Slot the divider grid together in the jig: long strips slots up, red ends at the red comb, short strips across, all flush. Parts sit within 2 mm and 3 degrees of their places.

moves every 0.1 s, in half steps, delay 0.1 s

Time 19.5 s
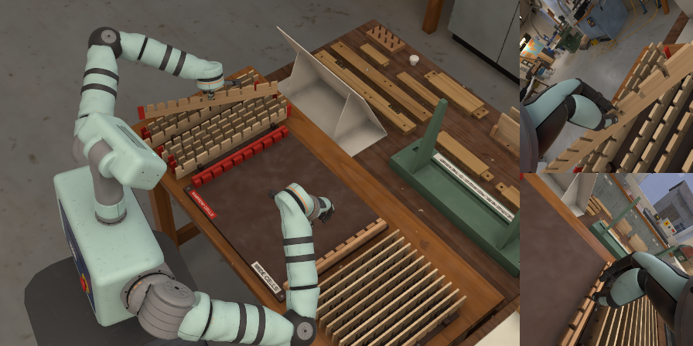C552 R533860488500600501580500560020t513523605i518555605m504556605e516852409 L459865606501600502527502404002t512468604i518455606m503454605e395792582

L563488416499536498500
L560490415499536498500
L560490415499536498500
L555494412501536497500e554488484
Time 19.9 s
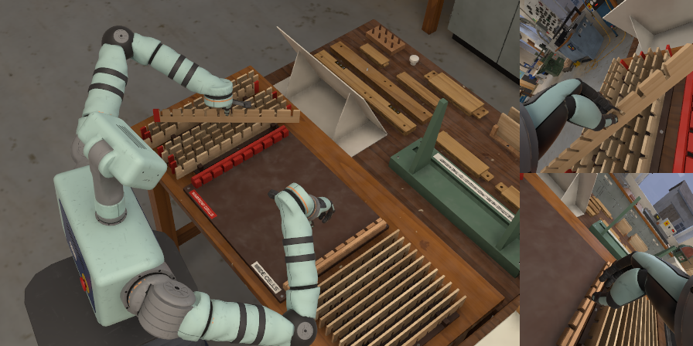C552 R533860488500600501580500560020t513523605i518555605m504556605e516852409 L472863590502600502503501400002t512468604i518455606m503454605e405790581

L550498410501536497500
L547500407499536498500
L543502406499536498500
L543502406499536498500
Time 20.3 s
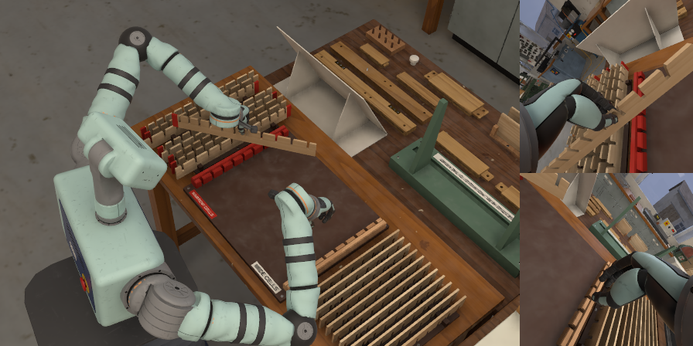C552 R533860488500600501580500560020t513523605i518555605m504556605e516852408 L485863568504600502472503404002t512468604i518455606m503454605e417788577

L543502406499536498500
L543502406499536498500
L543504406499536498500
R497498499 L545504405501536497500
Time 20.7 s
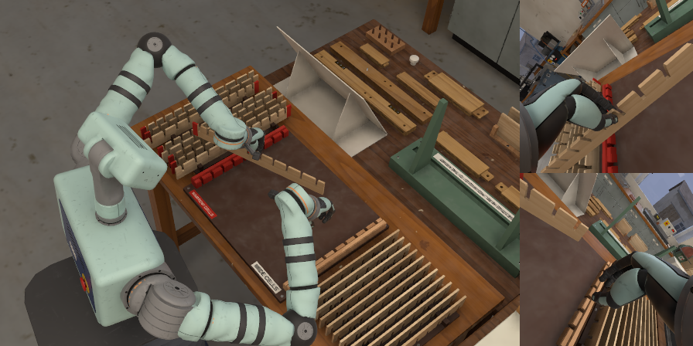C552 R533860488500600501580500560020t513523605i518555605m504556605e516852408 L494865550505600501450503413002t512468604i518455606m503454605e429788571

R497500499 L543504408501536497500i499509496
R497510497 L538508418499532498500
R497520499 L531516433499526498500
R497528499 L520528458499518498500
